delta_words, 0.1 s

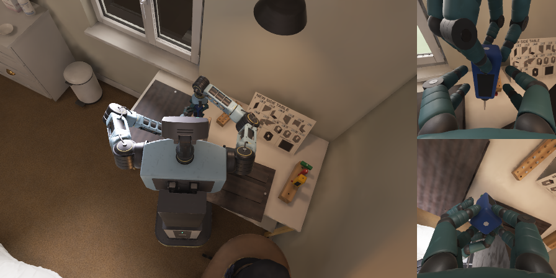R 55 1348 789, 0 100 0, 100 0 6, 15, tips 20 -16 129, 19 15 130, -19 17 130, -19 -19 130. L 44 1391 775, 64 26 73, 75 0 -66, 62, tips 19 39 131, 19 -39 131, -19 -39 131, -19 39 131. Base. Camera 2448, 7 91 40, 100 -8 0

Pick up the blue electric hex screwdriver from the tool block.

R up 1 close 15t498532480i502451453m502450453r502551454 L right 7 down 3 away 8 tipaway 0 open 1t500500500i500500500m500500500r500500500 B500500500
